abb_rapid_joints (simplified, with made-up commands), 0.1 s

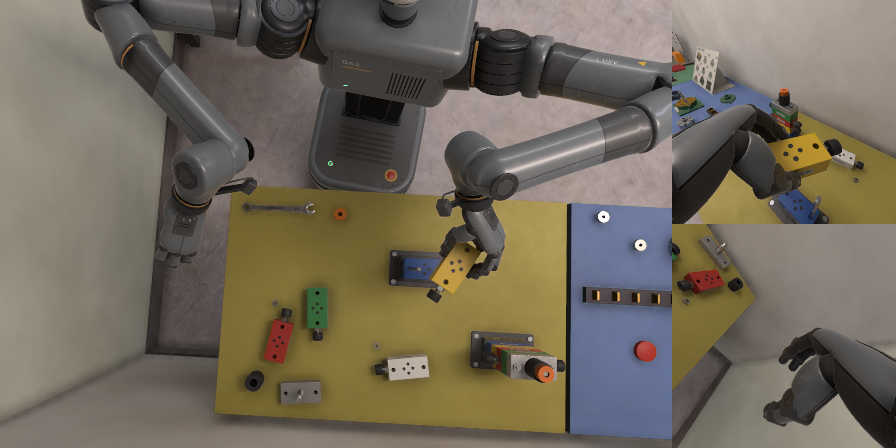R joints 99 100 -81 134 69 -85 46, 519 -322 273, 0 -46 -89, 100 2 -1, 60, tips 17 9 124, 27 85 125, 6 85 125, -16 85 121. L joints 129 96 -97 134 -103 91 -42, 465 208 280, 52 -22 -83, -39 -92 0, 42, tips 17 -18 123, 26 -77 125, 6 -77 124, -14 -43 56. Torso joints 546. Base. Camera 518 -18 1126, -9 -2 -100, -20 98 0
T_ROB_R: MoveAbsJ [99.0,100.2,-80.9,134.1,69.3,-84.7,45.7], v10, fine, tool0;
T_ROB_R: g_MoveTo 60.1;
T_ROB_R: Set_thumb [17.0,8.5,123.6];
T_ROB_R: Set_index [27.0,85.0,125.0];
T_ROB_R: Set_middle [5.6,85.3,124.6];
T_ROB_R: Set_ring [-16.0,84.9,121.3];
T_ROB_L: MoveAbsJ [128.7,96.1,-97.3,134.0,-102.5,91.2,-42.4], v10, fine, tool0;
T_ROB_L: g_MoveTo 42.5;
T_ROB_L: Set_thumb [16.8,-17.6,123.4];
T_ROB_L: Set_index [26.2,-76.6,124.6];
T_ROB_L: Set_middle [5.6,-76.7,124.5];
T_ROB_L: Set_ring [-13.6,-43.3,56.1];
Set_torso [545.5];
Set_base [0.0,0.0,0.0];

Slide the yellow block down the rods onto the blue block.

T_ROB_R: MoveAbsJ [99.0,100.3,-80.9,134.2,69.3,-84.8,45.8], v10, fine, tool0;
T_ROB_R: g_MoveTo 60.0;
T_ROB_R: Set_thumb [17.2,8.8,123.6];
T_ROB_R: Set_index [27.3,84.8,125.0];
T_ROB_R: Set_middle [5.6,85.0,125.1];
T_ROB_R: Set_ring [-15.9,85.1,121.3];
T_ROB_L: MoveAbsJ [127.1,101.7,-97.0,135.2,-103.1,83.3,-52.0], v300, fine, tool0;
T_ROB_L: g_MoveTo 27.6;
T_ROB_L: Set_thumb [22.4,-56.5,109.6];
T_ROB_L: Set_index [24.3,-55.7,119.6];
T_ROB_L: Set_middle [5.6,-56.7,117.8];
T_ROB_L: Set_ring [-13.5,-43.4,56.1];
